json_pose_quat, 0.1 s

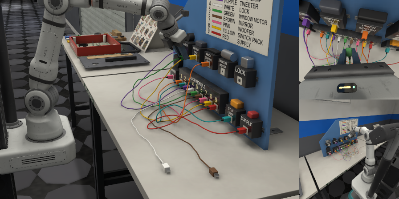R 614 -147 249, 49 17 -85, 31 -95 0, 17. Base. Camera 36 -1516 604, 29 90 -34, 95 -31 -1
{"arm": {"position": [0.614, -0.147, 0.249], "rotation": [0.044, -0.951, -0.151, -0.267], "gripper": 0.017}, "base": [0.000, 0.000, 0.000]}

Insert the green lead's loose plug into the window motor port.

{"arm": {"position": [0.619, -0.204, 0.248], "rotation": [0.026, -0.958, -0.098, -0.266], "gripper": 0.000}}
